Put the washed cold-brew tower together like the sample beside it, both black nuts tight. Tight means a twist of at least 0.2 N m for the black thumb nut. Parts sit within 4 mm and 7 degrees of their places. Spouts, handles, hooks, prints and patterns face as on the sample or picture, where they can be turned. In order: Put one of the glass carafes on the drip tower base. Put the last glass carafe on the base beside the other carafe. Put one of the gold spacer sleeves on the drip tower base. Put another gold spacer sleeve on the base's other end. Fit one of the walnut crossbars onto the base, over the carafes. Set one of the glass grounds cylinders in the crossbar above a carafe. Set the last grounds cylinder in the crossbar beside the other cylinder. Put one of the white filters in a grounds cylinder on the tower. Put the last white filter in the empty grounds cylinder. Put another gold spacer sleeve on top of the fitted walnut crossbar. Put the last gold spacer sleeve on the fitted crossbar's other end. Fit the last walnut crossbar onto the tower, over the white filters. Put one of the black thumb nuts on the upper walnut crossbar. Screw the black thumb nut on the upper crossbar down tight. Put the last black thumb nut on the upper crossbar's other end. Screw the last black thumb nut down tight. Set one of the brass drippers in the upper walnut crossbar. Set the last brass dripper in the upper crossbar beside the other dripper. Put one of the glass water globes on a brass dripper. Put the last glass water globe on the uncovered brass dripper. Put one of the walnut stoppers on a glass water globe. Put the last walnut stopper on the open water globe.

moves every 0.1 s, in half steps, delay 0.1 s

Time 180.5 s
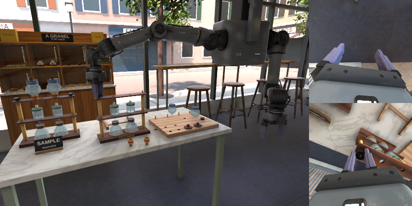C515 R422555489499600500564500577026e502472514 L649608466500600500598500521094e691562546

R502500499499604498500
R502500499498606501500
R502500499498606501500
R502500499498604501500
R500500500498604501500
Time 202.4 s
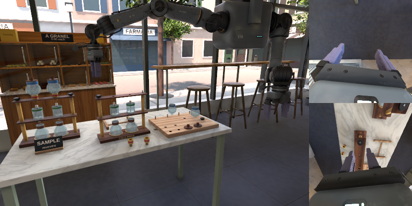C515 R422526489500600500437500578037e502439515 L649578466500600500598500521094e691534546

R500460500e500460500 L500460500e500460500
R500462500e500460500 L500462500e500460500
R500460500e500460500 L500460500e500460500
R500462500e500460500 L500462500e500460500
R500460500e500460500 L500460500e500460500
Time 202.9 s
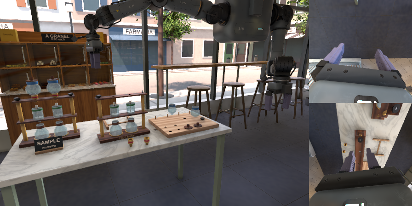C515 R422516489500600500437500578037e502430515 L649568466500600500598500521094e691525546

R500460500e500460500 L500458500e500460500
R500458500e500460500 L500460500e500460500
R500460500e500460500 L500462500e500460500
R500460500e500460500 L500460500e500460500
R500460500e500460500 L500460500e500460500
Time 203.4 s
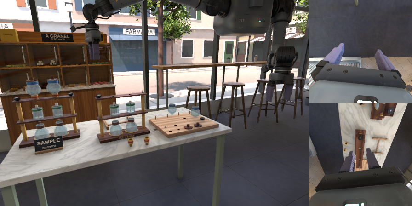C515 R422505489500600500437500578037e502419515 L649557466500600500598500521094e691514546

R500462500e500460500 L500462500e500460500
R500462500e500460500 L500460500e500460500
R500462500e500460500 L500460500e500460500
R500464500e499464498 L500464500e500460500
R500472500e499468498 L500474500e501460502
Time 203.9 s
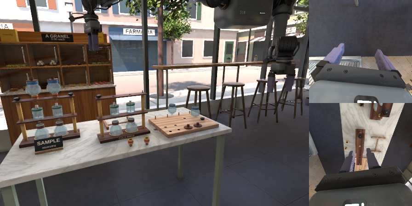C515 R422494489500600500437500578037e502408515 L649546466500600500598500521094e691503546

R500482500 L500484500e501474502
R500492500 L500492500e500490500
hold
hold
hold
R502472499501506502504
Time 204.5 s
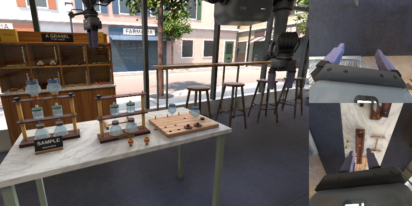C515 R422491489500600500437500578037e502403515 L649543466500600500598500521094e691497546

R504446501499516502500
R512430498497526503500
R525438501497534503500
R537456503497538505500
R545478505499538504500
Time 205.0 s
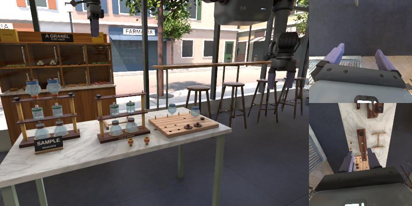C515 R427476489496600498459500591041e507384518 L649543466500600500598500521094e691497546

R554498505499538504500
R557512503499536504500e524448511
R562526504500536506500
R566536505500538506500
R571546506499538504500
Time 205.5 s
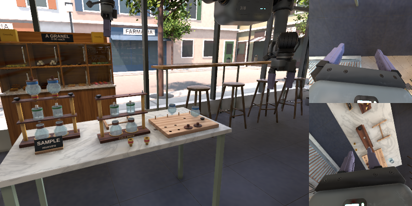C515 R443480491490599500494500600041e513370522 L649543466500600500598500521094e691497546

R571552507499536504500
R573556505502536506500
R573556505502538506500
R575556506501538504500
R576558508501536504500
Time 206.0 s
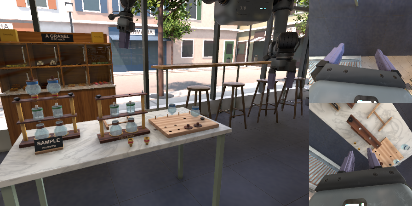C515 R463496492486599505530500596041e512370525 L649543466500600500598500521094e691497546

R575558506502536506500e491520490
R573556507504538505500
R574556509504538505500
R573556507504538505500
R576558508504538505500
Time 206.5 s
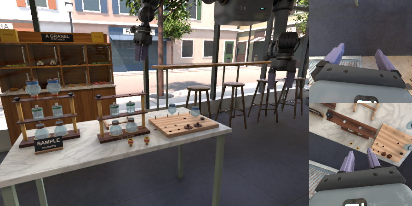C515 R484511494483598513561500579041e508379522 L649543466500600500598500521094e691497546

R576556508503536503500
R576556508503536503500
R575556506505538503500
R578558508505538503500
R576556508506538505500
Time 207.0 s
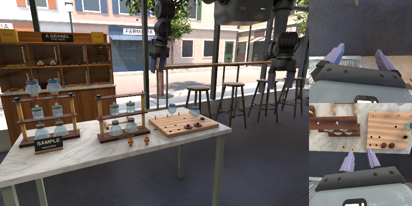C515 R505527496487596523585500552041e502398519 L649543466500600500598500521094e691497546

R576556508505536503500
R576556508505536503500
R575556513507538502500
R574556515504538501500
R571556520504538501500
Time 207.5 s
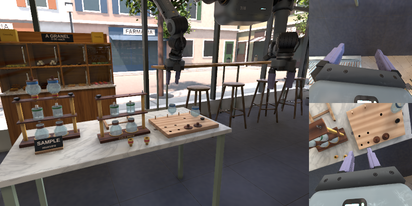C515 R526543499494595531598500519041e501423518 L649543466500600500598500521094e691497546

R566556526506538500500
R566554530506536500500
R563552535506536500500
R562552540506538500500
R559552543504538499500
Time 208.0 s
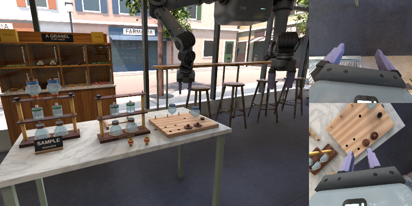C515 R544558508506593537599500483041e504442520 L649543466500600500598500521094e691497546

R556552548504536499500
R553552551506536498500
R550552556505538496500
R548550561505538496500
R547548565505538496500
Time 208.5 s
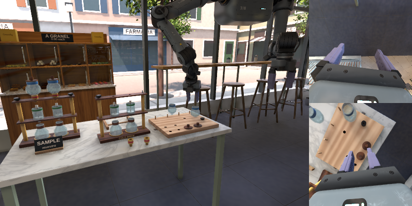C515 R559572522521590537586500449041e507452526 L649543466500600500598500521094e691497546

R547548565503538497500
R545550566503536497500
R546550568503536497500
R546548568503538495500
R543550564503538495500
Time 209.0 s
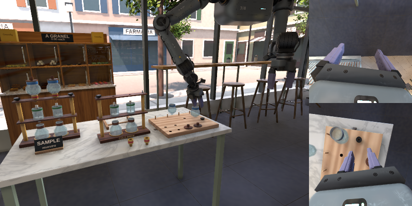C515 R572586540537588530563500422041e511461538 L649543466500600500598500521094e691497546

R539554559503534497500
R536558550503528497500
R524554530501518498500
R508544512
R500524500
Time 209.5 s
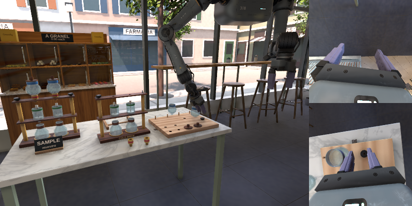C515 R580600551545586523545501411041e518471548 L649543467500600500598500521094e691497546

hold
R500500500500500500500
R500498500
hold
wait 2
R501516491
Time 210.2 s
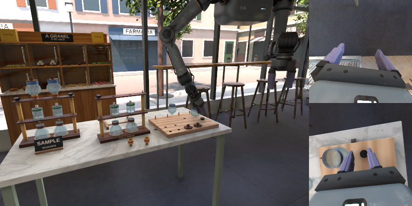C515 R580601551545586523545501411041e520473549 L649543466500600500598500521094e691497546

R504534484498500501500
R507538488
R503532497500500500481
R498520499
hold
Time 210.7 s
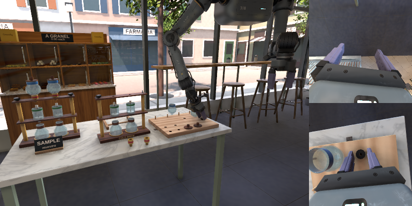C515 R581609549545587522545500411041e525478548 L649543466500600500598500521094e691497546

R500502500
hold
hold
R500500500
hold
R500500500500500500492
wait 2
R500478500
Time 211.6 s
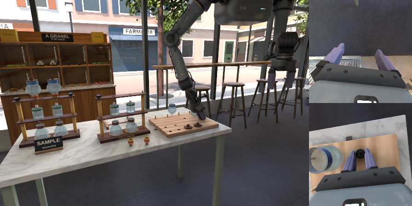C515 R580610549545587522545500411028e526479548 L649543466500600500598500521094e691497546

R499454498
R493444496500498500500
R490446488500492500500e461460483
R479448473500480500500e465462461
R466450456499468498500
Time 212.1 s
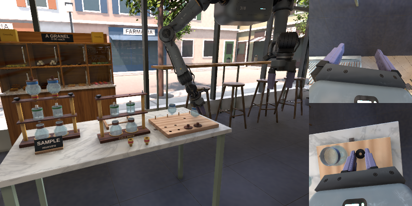C515 R579599548544587523547500412028e518471547 L649543466500600500598500521094e691497546

R457454448500464500500
R455458449502462499500
R454458451502462499500
R451460454500462500500
R448460461500460500500
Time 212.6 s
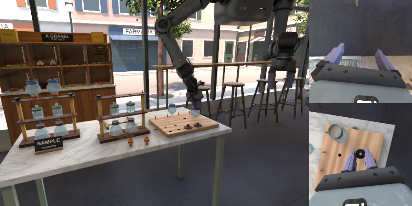C515 R568586535534587536573500432028e512462533 L649543466500600500598500521094e691497546

R446460466500460500500
R443458471500462500500
R440458476502462501500
R437458479502462501500
R436458482500462500500
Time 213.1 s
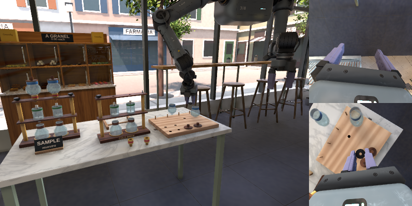C515 R551573526517587547594500467028e508452523 L649543466500600500598500521094e691497546

R433458487500462500500
R432458489500462500500
R430458490500462500500
R430458490501462502500
R429458493501462502500
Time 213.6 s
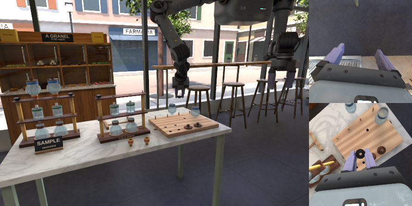C515 R532561522499587549600500503028e504441520 L649543466500600500598500521094e691497546

R429456494500462500500
R427456495500462500500
R429456493500462500500
R431456492500462500500
R429456493501462502500
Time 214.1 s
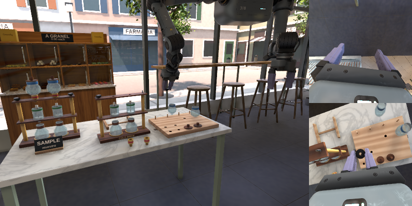C515 R512549520481587545592500539028e501425519 L649543466500600500598500521094e691497546

R429458493501462502500
R429460493500462500500
R433466491500462500500
R437480492500464500500
R450510494500466500500
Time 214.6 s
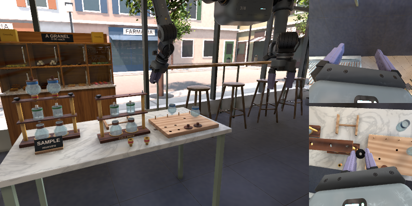C515 R493539518465587536572500570028e501410519 L649543466500600500598500521094e691497546

R463536495500470500500
R482546497500480500500
R493542498498490501500
R498526499498496501500
R500508500500498500500
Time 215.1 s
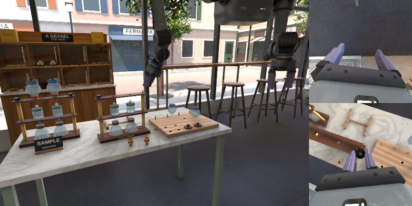C515 R486548518459587528557500582028e500417519 L649543466500600500598500521094e691497546

hold
hold
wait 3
R498500499
R494500500
R489502499
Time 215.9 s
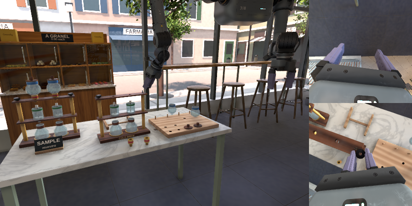C515 R485548517459587528556500583028e500417519 L649543466500600500598500521094e691497546

R487502500
R490500501
R490500501
R487500500
R487502500
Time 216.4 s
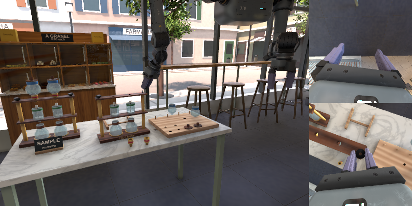C515 R482549517459587528556500583028e500417520 L649543466500600500598500521094e691497546

R489502499
R492502500
R492502500
R494504500
R498504499
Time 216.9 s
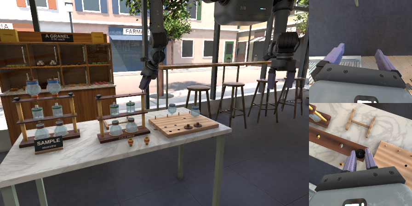C515 R480549517459587528556500583028e500417520 L649543466500600500598500521094e691497546

R500508500
R500510500
R500512500
R500510500
R500510500
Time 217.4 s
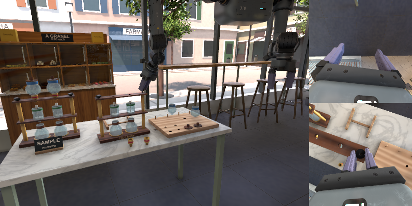C515 R479552517459587528556500583028e500420520 L649543466500600500598500521094e691497546

R500510500
hold
R500500500
hold
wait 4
R500500500500500500510
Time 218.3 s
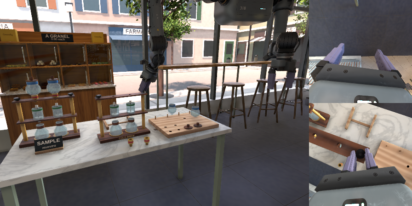C515 R479553517459587528556500583028e500421520 L649543466500600500598500521094e691497546

hold
hold
hold
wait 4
R500500500496500493500
R500502500491500486500
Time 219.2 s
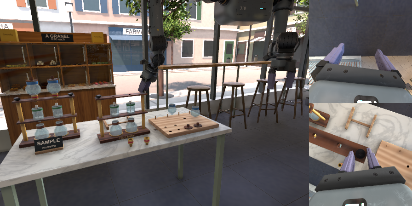C515 R479553517460587527556500583038e500420520 L649543466500600500598500521094e691497546

R498504501485500479500
R500504500481500472500
R500504500480500470500
R500502500480500470500
R502502499480500470500
